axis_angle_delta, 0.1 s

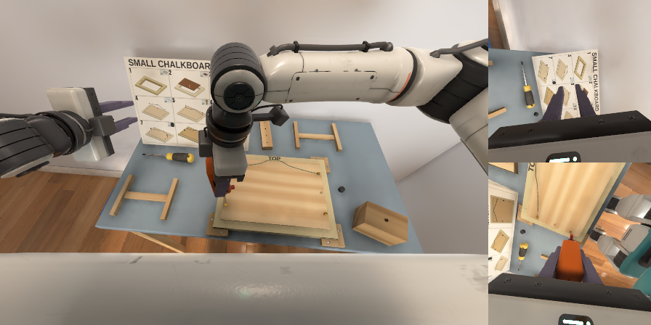R 333 59 188, -3 19 -98, -98 -18 0, 42. L 501 296 251, 85 0 -52, 52 -1 85, 30. Base. Head 0 57. Camera 140 0 569, 55 0 -84, 0 -100 0

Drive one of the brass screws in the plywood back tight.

right position: 0.1 0.0 -0.6; rotation: 0.71 0.00 -0.71 0.7; gripper: 3.2
left position: 0.0 0.0 0.0
base: 0.0 0.0 0.0
